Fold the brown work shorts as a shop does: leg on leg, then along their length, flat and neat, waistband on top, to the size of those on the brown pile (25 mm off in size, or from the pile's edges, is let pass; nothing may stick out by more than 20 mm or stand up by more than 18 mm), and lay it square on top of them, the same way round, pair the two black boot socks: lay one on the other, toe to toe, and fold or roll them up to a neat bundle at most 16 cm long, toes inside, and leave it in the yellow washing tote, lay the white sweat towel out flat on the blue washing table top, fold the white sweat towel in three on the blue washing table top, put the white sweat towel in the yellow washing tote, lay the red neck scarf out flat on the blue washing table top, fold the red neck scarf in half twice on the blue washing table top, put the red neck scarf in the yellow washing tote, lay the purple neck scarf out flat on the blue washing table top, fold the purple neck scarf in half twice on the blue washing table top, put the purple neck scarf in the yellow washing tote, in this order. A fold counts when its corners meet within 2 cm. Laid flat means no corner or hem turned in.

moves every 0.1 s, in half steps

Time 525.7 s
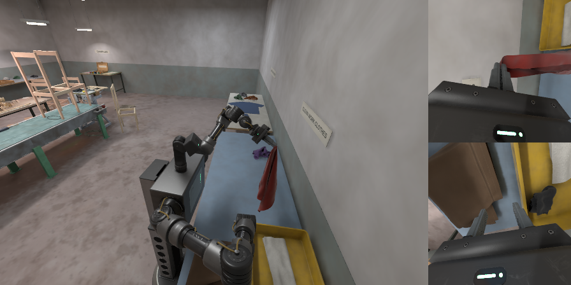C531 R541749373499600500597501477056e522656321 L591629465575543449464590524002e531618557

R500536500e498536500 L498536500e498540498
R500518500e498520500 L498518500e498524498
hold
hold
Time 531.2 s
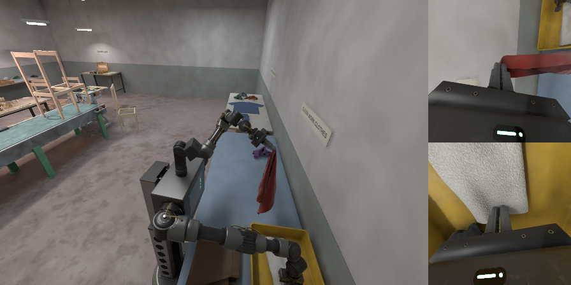C531 R605787359500600500599500486005e542700370 L591634465575543449464590524002e530624557

R500504500
hold
R500504500
hold
hold
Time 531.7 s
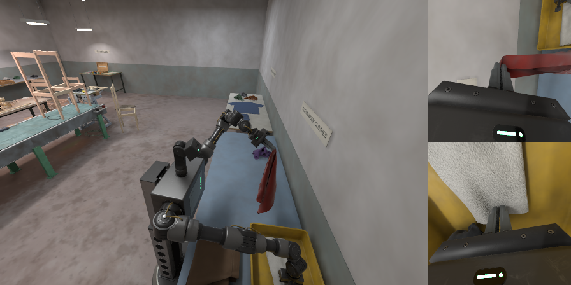C531 R605787359500600500599500486005e542701370 L591634465575543449464590524002e530624557

hold
R498502500502502500506
R496504501
R494506499500502502511
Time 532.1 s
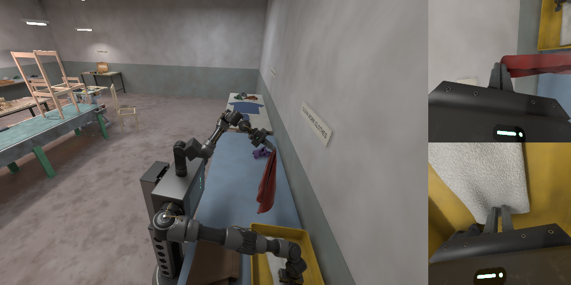C531 R605787359500600500599500485015e542700369 L591634465575543449464590524002e530624557

R492506501500500502500
R490504502500500502507
R490504502
R490506502500500502506
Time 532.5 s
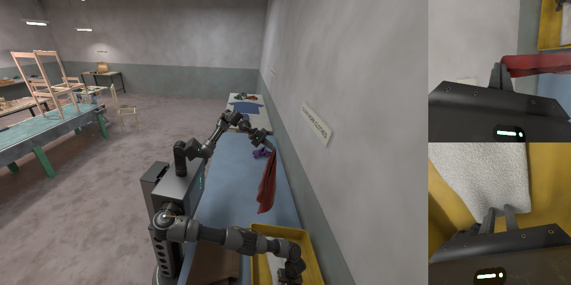C531 R603787359499600500599501485026e542699368 L591634465575543449464590524002e530624557

R490506502
R490506502500500500507
R490506500
R492506499500500502507
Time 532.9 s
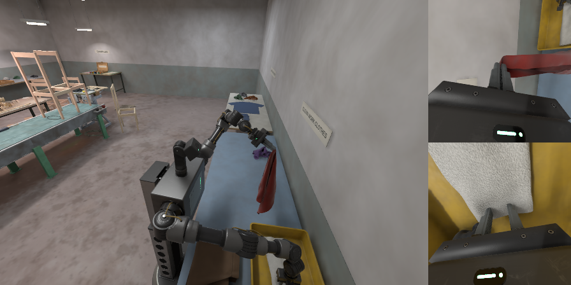C531 R602787359500600500599500485037e542698365 L591634465575543449464590524002e530624557

R490506502500500502500
R490506502500500502507
R490506500
R490506502500500500506
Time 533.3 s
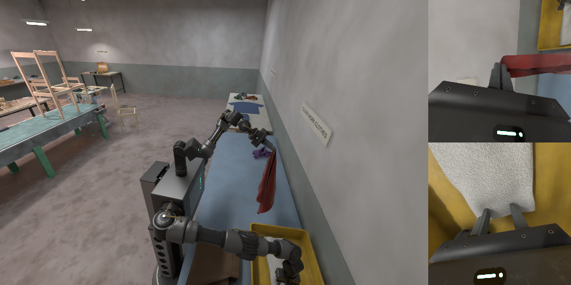C531 R601787360499600500599501485049e542696363 L591634465575543449464590524002e530624557

R490506502
R490506502500500502507
R490506502500500502500
R492506501500500500506
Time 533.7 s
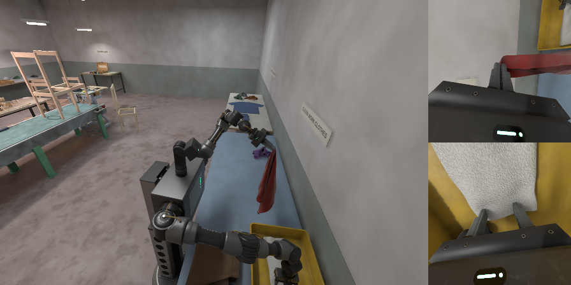C531 R599788360499600500599501485060e541695360 L591634465575543449464590524002e530624557

R492506499
R492504499500500502506
R490506502500500502500
R492506501500500502506
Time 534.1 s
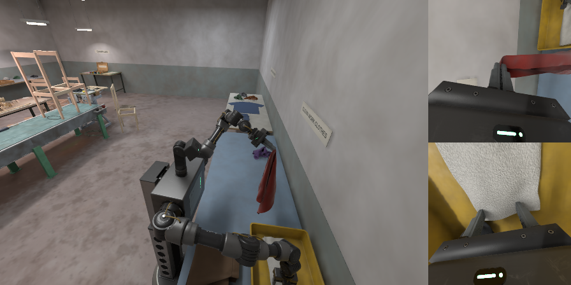C531 R598788360499600500599501485072e541694356 L591634465575543449464590524002e530624557

R492504501
R492504499500500500506
R490506500
R490506500500500502505
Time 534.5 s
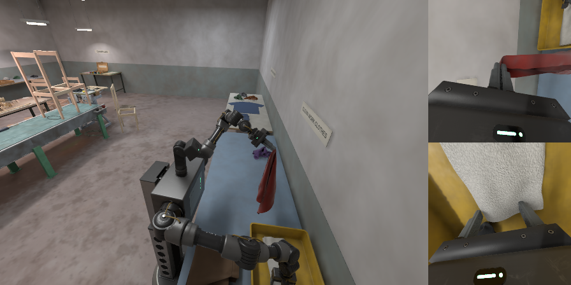C531 R596788360500600500599500485083e540693353 L591634465575543449464590524002e530624557

R490506502
R492504501
R494506501
hold
hold
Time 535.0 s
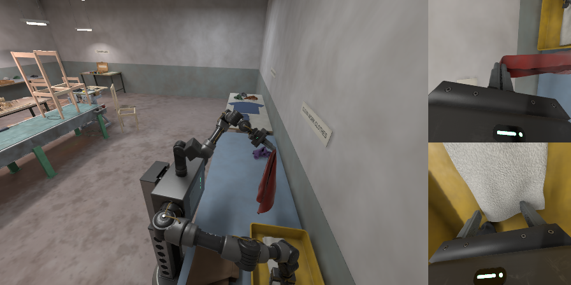C531 R596788360500600500599500485084e540693352 L591634465575543449464590524002e530624557

R496498501
R496486499
R497466494
R502450486500498502500
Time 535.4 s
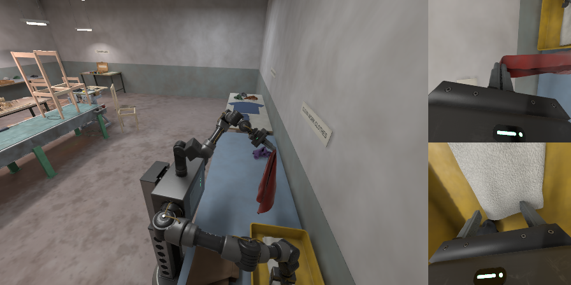C531 R595785360499600500599501485084e540690351 L592634465575543449464590524002e530624557

R510448462
R516456437
R519472430
R516488437
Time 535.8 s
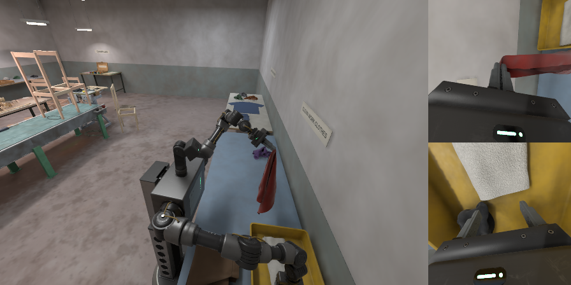C531 R598776349499600501599501485084e540686350 L591634465575543449464590524002e530623557

R511496456
R508498472
R504498487
hold
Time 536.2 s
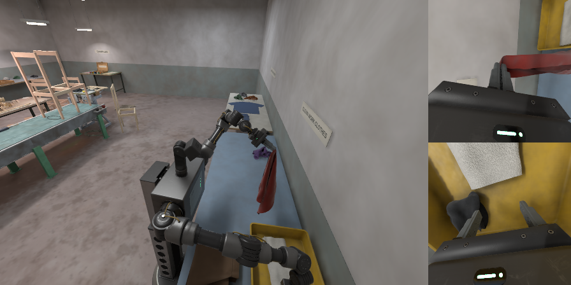C531 R600775342499600501599501486084e540689353 L591634465575543450464590524002e530623557

hold
hold
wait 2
R487502506500500500493
R472504513500500500474
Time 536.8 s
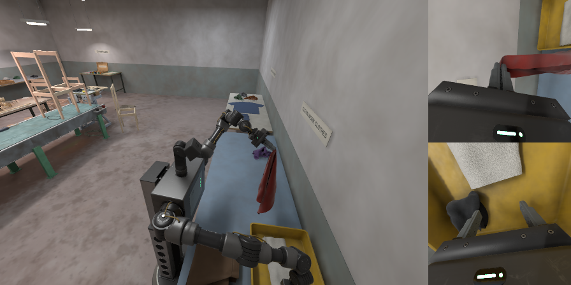C531 R599775343499600500599501485084e540688351 L592634465575543449464590524002e530624557

R453502520
R437502524500500500480
R445498523 L498498498
R460500518
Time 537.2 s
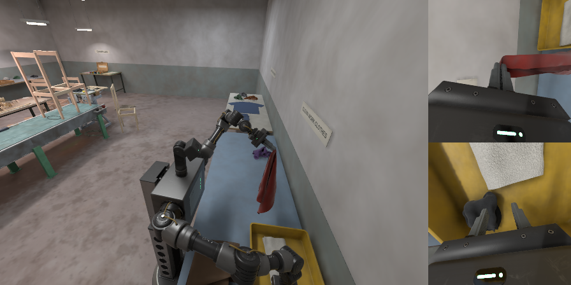C531 R589776347499600500599501485050e534684335 L591634465575543449464590524002e530624557

R482500511
Re500494498
hold
hold
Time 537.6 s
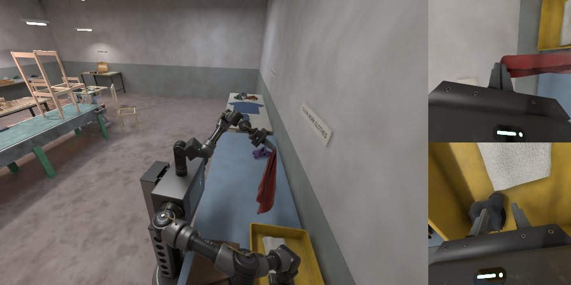C531 R587776349499600500599501485050e533682333 L592634465575543449464590524002e530623557

hold
hold
hold
hold
hold
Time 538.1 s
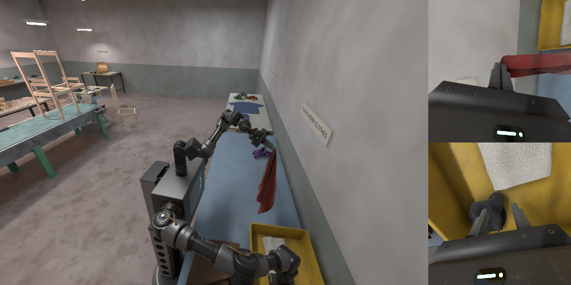C531 R586776348499600500599501486050e533683333 L591634465575543450464590524002e530623557

hold
hold
hold
hold
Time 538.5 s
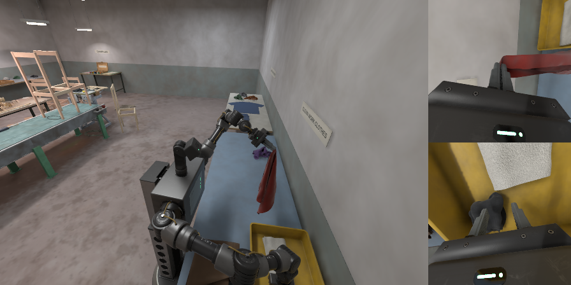C531 R586776348499600500599501486050e533683333 L591634465575543450464590524002e530623557

hold
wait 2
R499500506499500496500
R498502514499500494494
R497502529498500488500
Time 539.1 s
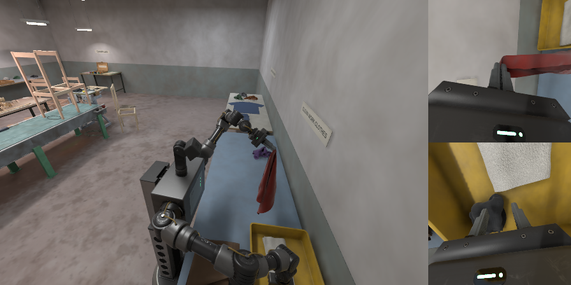C531 R586776350501600500599499486050e532683332 L591634465575543449464590524002e530623557

R498506541497500482491
R502518552498500476500
R507532554498500476500
R506542538499500480500
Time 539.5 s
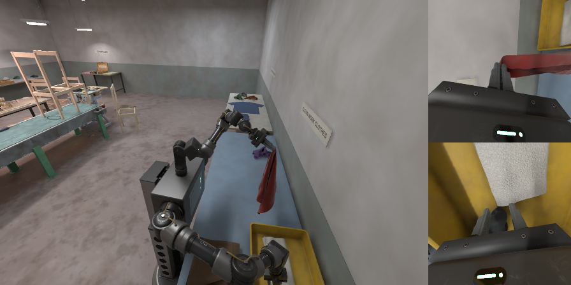C531 R587780359516599498598484486041e531686329 L591634465575543449464590524002e530623557

R503546520498500488500
R501538506
R500526502500500498500
hold
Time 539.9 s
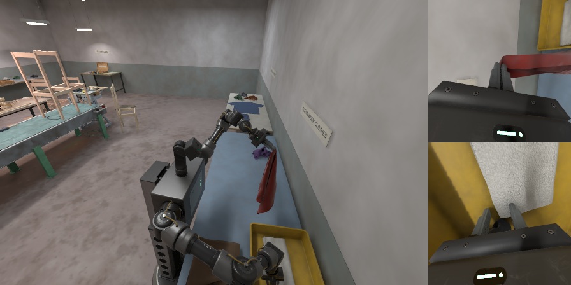C531 R587787362521598497597479486041e531691330 L592634465575543450464590524002e530623557

hold
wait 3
R500502500
hold
R500504500
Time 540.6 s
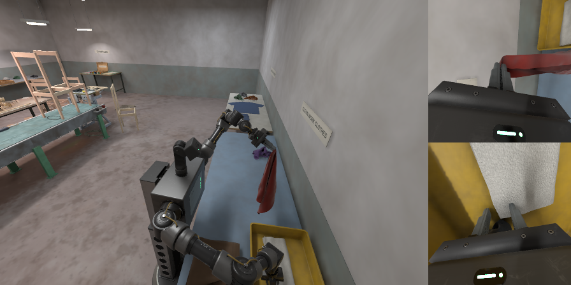C531 R587788362521598497597478486041e531692330 L591634465575543449464590524002e530623557

hold
R500504500
hold
hold
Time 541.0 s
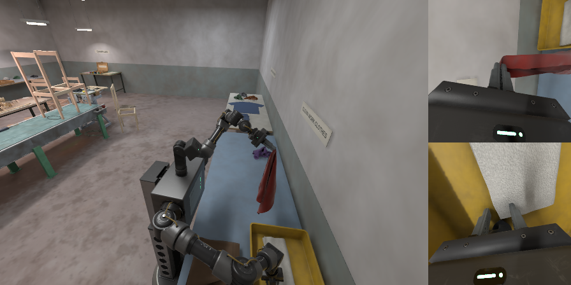C531 R588788362521598497597478486041e531692330 L591634465575543449464590524002e530623557

hold
R502502498500500498494
R506502499499500496489
R506502499499500494500
R506502499499500494495
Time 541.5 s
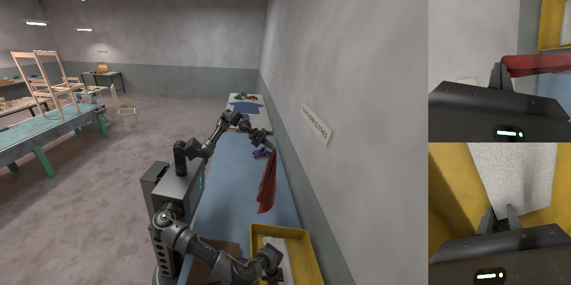C531 R588788362524597496596476486030e530692330 L591634465575543449464590524002e530623557

R506502499499500492500
R506502499498500490494
R506502499498500490500
R506502499499500492494
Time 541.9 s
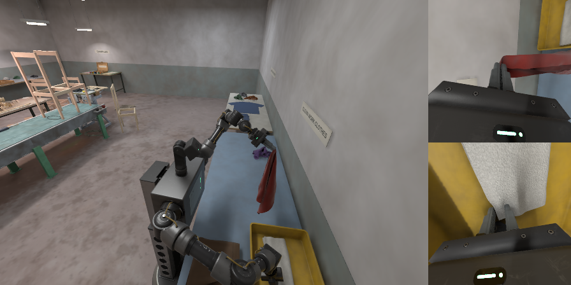C531 R590788362530595495594469486021e529693328 L591634465575543449464590524002e530623557

R506502499
R506502499500500500493
R506502499
R506502499500500500493
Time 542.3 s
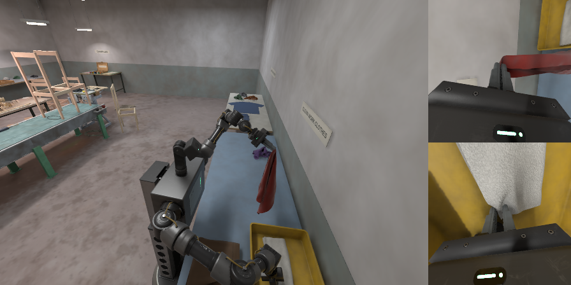C531 R591788361532595495594468486014e529693328 L591634465575543449464590524002e530623557

R504502499
hold
R502502500
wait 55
R500500500
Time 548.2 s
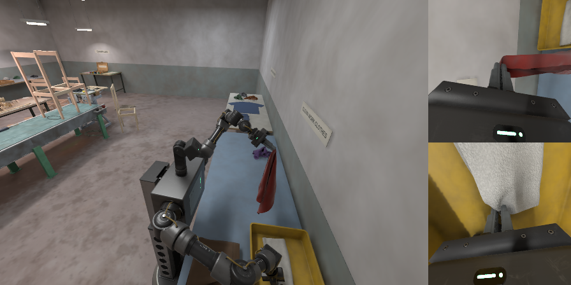C531 R591788361532595495593467486008e529693328 L591634465575543449464590524002e530623557

R500498500500500502500
R500492500501500504500
R502486502501500506500
R502480500501500508500
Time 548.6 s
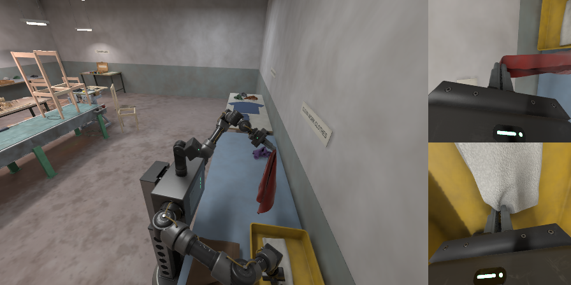C531 R592786361530595495594470486007e530692328 L591634465575543450464590524002e530623557

R502478500501500508500
R500478500501500508500
R500482500501500506500
R502486498501500504500
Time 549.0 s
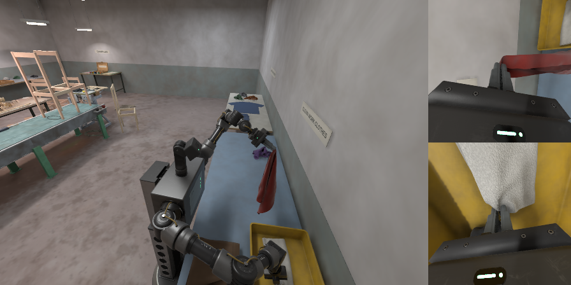C531 R592782361525597496596475485007e531689330 L591634465575543450464590524002e530623557

R502492498
R500496500500500502500
hold
hold
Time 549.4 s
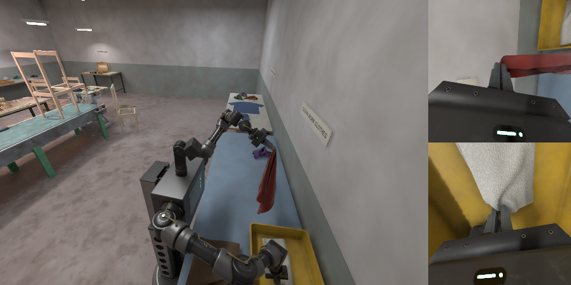C531 R592781361524597497596476485007e531688330 L591634465575543450464590524002e530623557

hold
R498498500
R496494501500500502500
R494486501501500504500
R494480501501500506500
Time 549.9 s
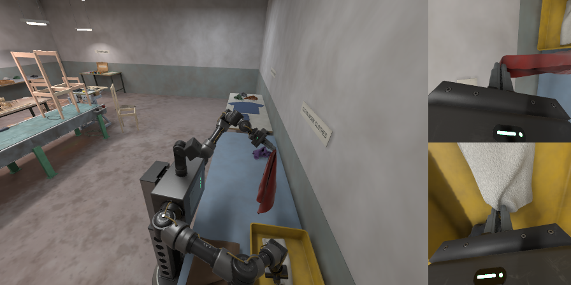C531 R591779361522598497596478485007e531687330 L591634465575543450464590524002e530623557

R492472503501500508500
R494464503502500510500
R501456504502500512500
R509454503502500512500
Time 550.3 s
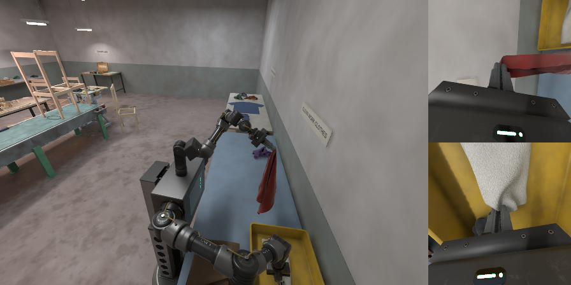C531 R591771362515599498598485485007e532683332 L591634465575543450464590524002e530623557

R516452501502500512500
R522456499502500512500
R524456500502500510500
R527456502500500510500e518464552
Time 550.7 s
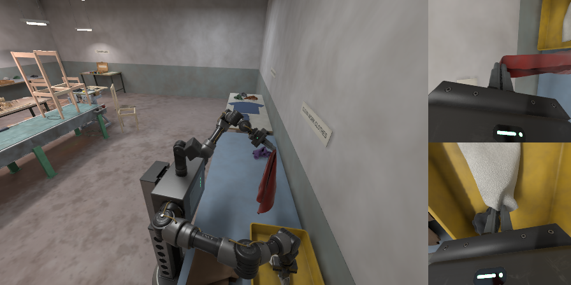C531 R595762362507600499599493485007e536677339 L591634465575543450464590524002e530623557

R529456502499500508500e520460564
R531458501499500508500e519470566
R529464503501500506500
R525470502501500506500
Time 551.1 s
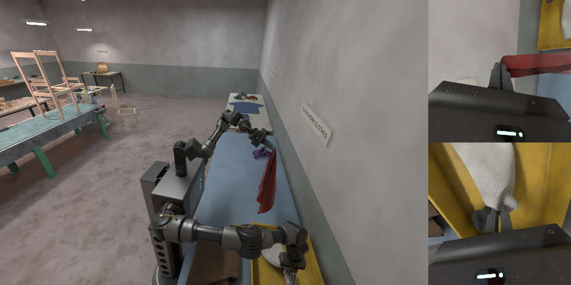C531 R601754362502600500599498485007e540671352 L591634465575543450464590524002e530623557

R520480501
R516484501501500504500
R510488500e508502537
R508490501e505496517
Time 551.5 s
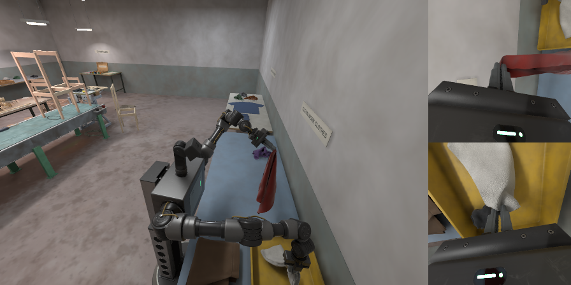C531 R605751362500600500599500485007e542672364 L592634465575543450464590524002e530623557

hold
hold
hold
hold
hold
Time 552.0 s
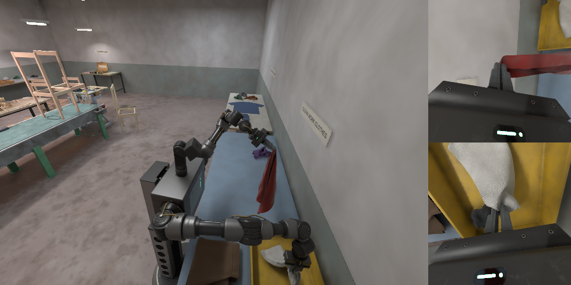C531 R605751362500600500599500485007e542672364 L591634465575543450464590524002e530623557

hold
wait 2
R502500500
R504500499500498498500
R508500499499496494500
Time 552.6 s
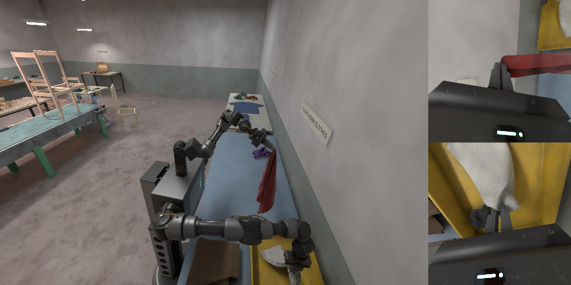C531 R606751362501600500599499486007e542672365 L591634465575543450464590524002e530623557

R510500496500494488500
R516502497499492484500
R519502495499490482500
R524506496501488480500
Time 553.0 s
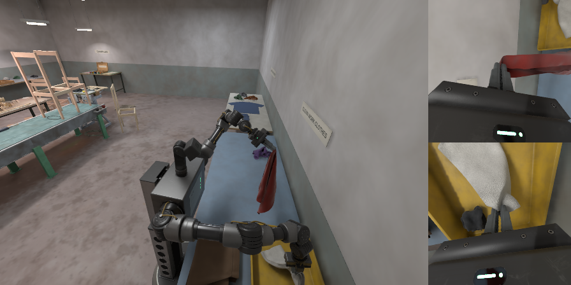C531 R609751362512599500599488492007e540670356 L591634465575543450464590524002e530623557

R526508496500488476500
R526510496500486474500
R526510496500486474500
R524514496500486474500
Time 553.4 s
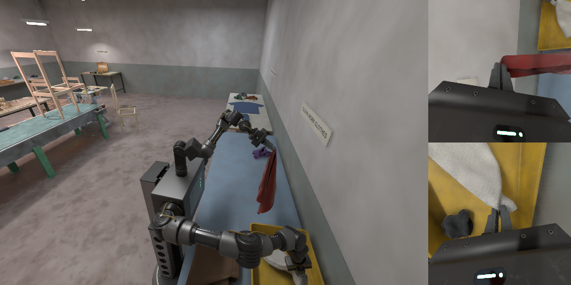C531 R615754361530595501595470502007e537670344 L591634465575543449464590524002e530623557

R522518497502486473500
R519524495502484477500
R519532491505484479500
R517538489507482479500
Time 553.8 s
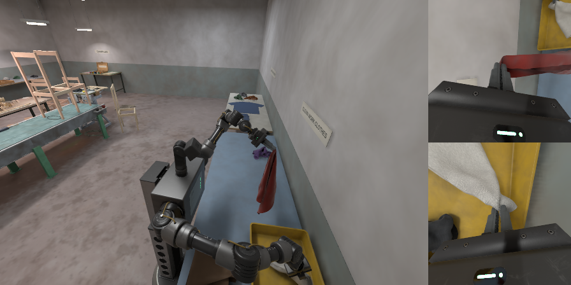C531 R619759360544589507589455511007e534675335 L591634465575543449464590524002e530623557

R510540486505484479500
R499540482502488489500
R490540477498492502500
R482538477497496509500
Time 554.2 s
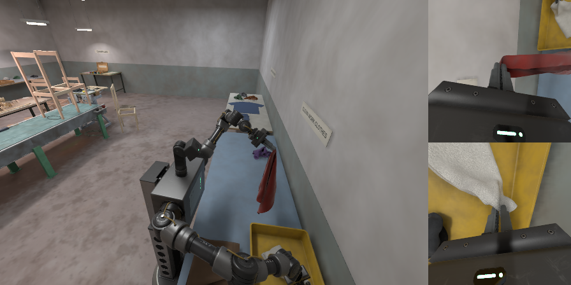C531 R618768355547587512585451518007e531682329 L591634465575543450464590524002e530623557

R478532475496496511500
R476528474496498511500
R476522475497498509500e497500494
R476516479499498506500e494496491
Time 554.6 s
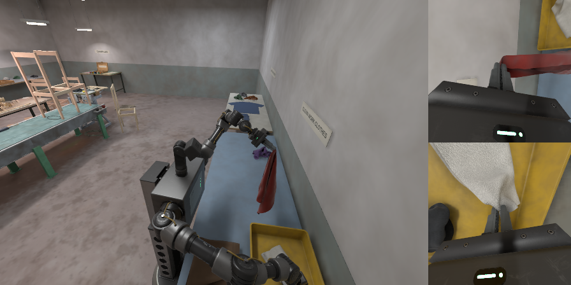C531 R613773350541590510588457520007e530684328 L591634465575543449464590524002e530623557

R481510485499498504500
R489506492
R493506495498500502500
R496502499
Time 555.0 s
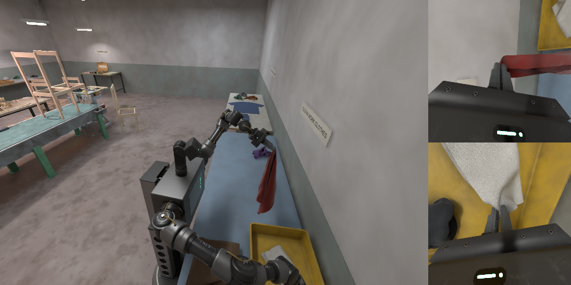C531 R611775349540591510589459521006e530683327 L591634465575543450464590524002e530623557

hold
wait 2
R500500498
R497502494500500502500
R493504491499498504500
